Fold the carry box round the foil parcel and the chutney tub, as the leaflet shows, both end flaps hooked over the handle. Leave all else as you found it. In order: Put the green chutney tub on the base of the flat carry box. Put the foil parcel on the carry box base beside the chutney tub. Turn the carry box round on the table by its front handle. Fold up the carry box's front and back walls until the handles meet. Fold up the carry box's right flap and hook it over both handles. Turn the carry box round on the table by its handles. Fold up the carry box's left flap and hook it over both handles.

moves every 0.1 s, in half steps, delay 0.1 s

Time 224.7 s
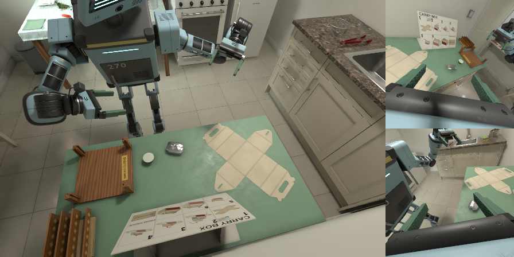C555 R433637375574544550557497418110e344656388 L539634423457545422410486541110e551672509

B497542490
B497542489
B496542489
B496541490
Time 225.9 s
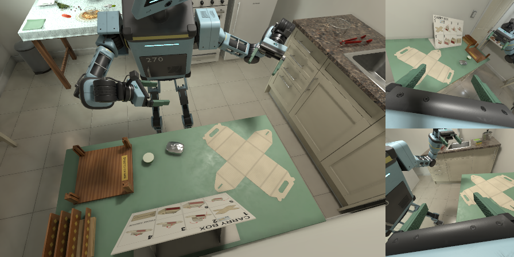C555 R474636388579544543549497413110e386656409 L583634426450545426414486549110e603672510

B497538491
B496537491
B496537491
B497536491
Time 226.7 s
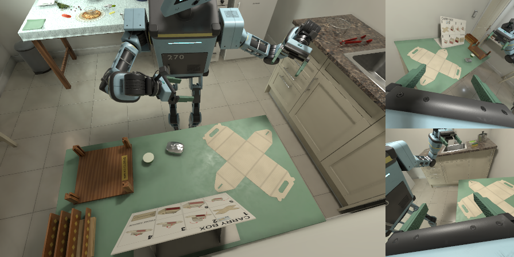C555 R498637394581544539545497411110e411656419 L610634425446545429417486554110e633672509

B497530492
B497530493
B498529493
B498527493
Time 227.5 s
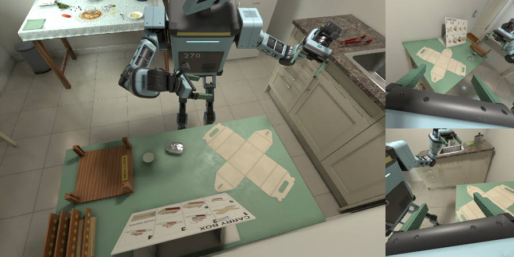C555 R517636397582544535541497409110e431656426 L629634424443545431419486557110e656672507

B498521495
B498520495
B498518495
B499516496
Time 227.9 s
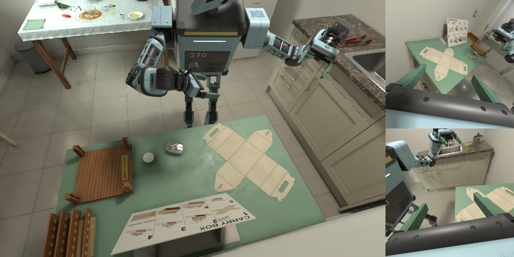C555 R524636398583544534539497408110e438656429 L637634424442545432420486559110e664672506

B499514496
B499513497
B499512497
B499510498
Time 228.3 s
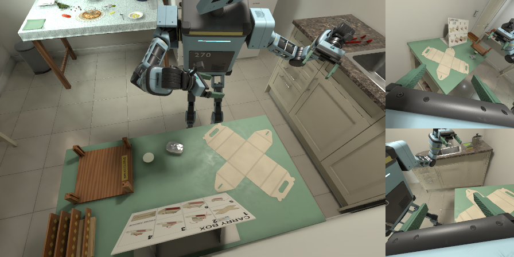C555 R528636399583544533538497408110e443656430 L642634423441545433421486559110e670672505

B499509498
B499507498
B499505498
B500504499
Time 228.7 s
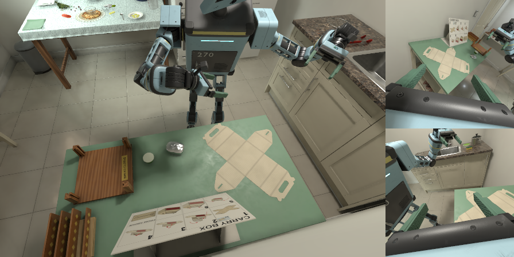C555 R531636399583544533538497407110e445656431 L645634423441545433421486560110e673672505

hold
hold
hold
hold
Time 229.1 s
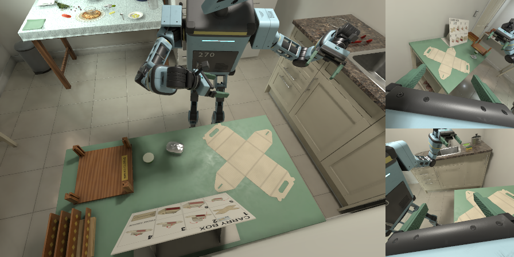C555 R532636399583544533538497407110e446656431 L646634422441545433421486560110e674672504

hold
hold
R492508494503508502468 L490514493504500501460
R480518487504516505500 L479530484509500502460
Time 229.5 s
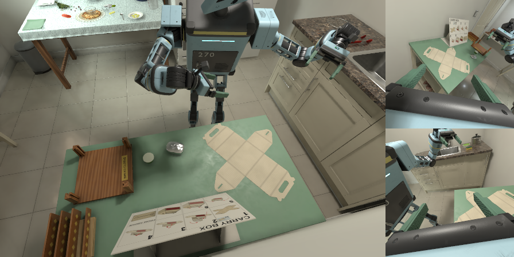C555 R532636399584544532537497407110e445656431 L645634422441545433421486560110e674672505

R466528479507526508500 L464548475513502502460
R458534473510532510500 L453560469518502503460
R454538471510534510500 L447564467520502503460
R453538472510536510500 L444562468519504502463
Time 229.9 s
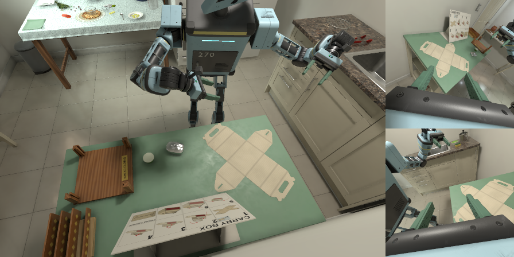C555 R524643394586548518518505402078e435659436 L637646417439551439422477559059e674671504

R453540472512536511500 L440558470518504499500
R453540472512536511500 L436554472518504499500
R453538472509536512500 L435550473517506498500
R453538472509534512500 L435548476517506498500
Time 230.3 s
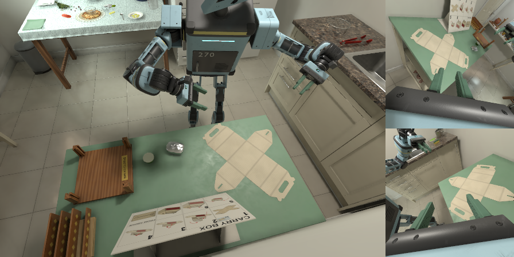C555 R514651388584554499490513401078e426660443 L624658410438559449424469557029e677664501

R455536473510534510500 L436546479515506496500e499482452
R456536475510534510500 L436544479515506496500e483518437
R452538474510534510500 L428542479515508496500e475526426
R450538473510534510500 L427540480515508494500e471524426
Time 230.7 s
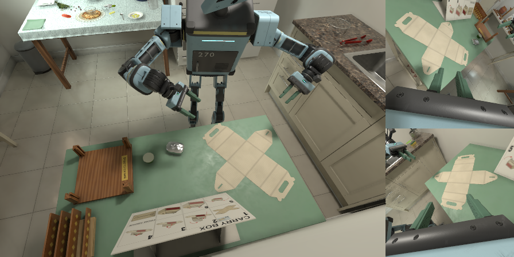C555 R505659383577561482464518408078e419660448 L610668405437567460426464557029e675664489

R449540474510536510500 L425540483514508491500
R449538474509536512500 L424538485514508491500
R449542474510536513500 L421540485516510489500
R450540473512536511500 L421536488514510488500
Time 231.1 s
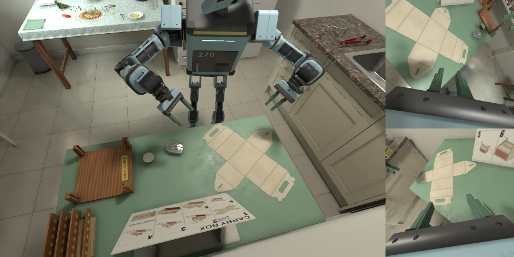C555 R494668377565569468440521423078e415660452 L594677402439574472427462557029e665670472

R449540474510536510500 L422534491512508487500
R446538475509536512500 L422534491512508487500
R448538476510534513500 L422534494512510484500
R448538476512536511500 L421534495512510484500
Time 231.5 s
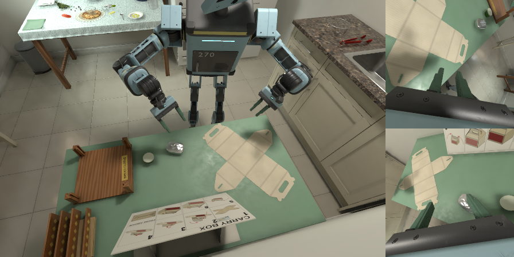C555 R483676371549577459420521443078e413659454 L576685399445582484428464559029e652674456

R448540476510536510500 L422534497510508483500
R447540477509536512500 L421534498509508482500
R447538477510536513500 L423532499508510479500
R447538477512536511500 L423532499507510478500
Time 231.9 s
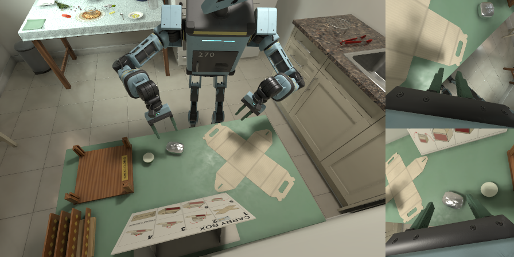C555 R471685366531583454407517468078e413659453 L559692399456590494427469561029e636674444

R447538477512536511500 L423534499506510475500
R448538479509536512500 L424536501505510474500
R448538479509536512500 L427534500502508471500
R447538480510536513500 L431534498499508472500
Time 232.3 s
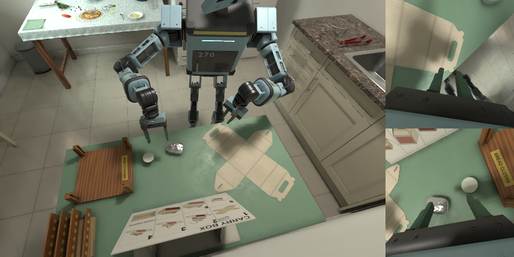C555 R460693361512589456401511496078e416660451 L543700399474597501427480565029e616672435

R449536481509536512500 L438532496499508472500
R452534484510534510500 L448532493496506472500
R461528485508526509500 L458524493496504479500
R474518491505518506500 L471514496496504485500
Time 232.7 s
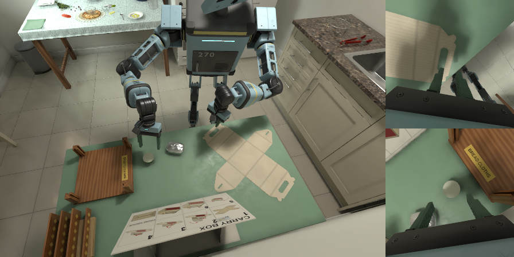C555 R449701357494592462402503521078e420660447 L530707398495600501428496569029e599668431

R488508496502510504500 L487506498
R496502499 L497502500500500497500
hold
L500500500
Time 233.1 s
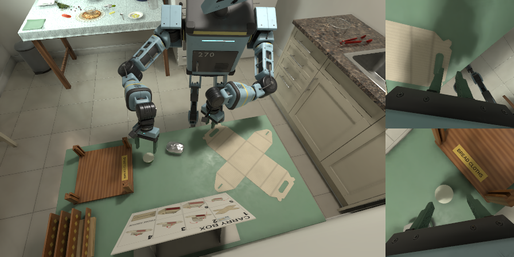C555 R447703356490593464404500528078e421661446 L528708397500600500428500570029e595666431

hold
hold
R508518486500498500497 L505510496
R515538474 L513522492
R513552470500500500497 L517534490
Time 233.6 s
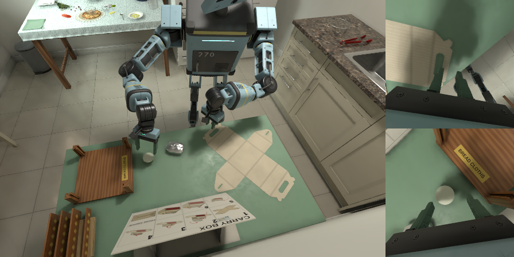C555 R448707354490593464404500527075e424662445 L529710397500600500428500570029e596667431

R506550472500500500497 L516536492500498500500
R502540481 L508534496
R498526489500498500497 L501526498
R498512496 L500518500
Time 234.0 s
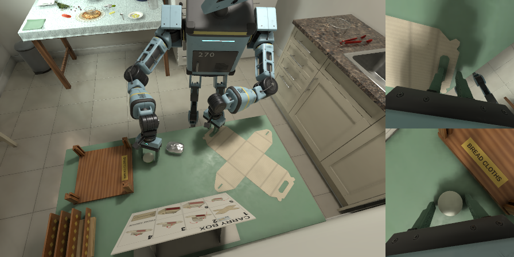C555 R449715349490593464404500526069e429664442 L531717395500600500428500569029e598670432

R500504500497500500497 L499512502
R500500500 L496506505
R500500500500500500497 L490502510
L476502522
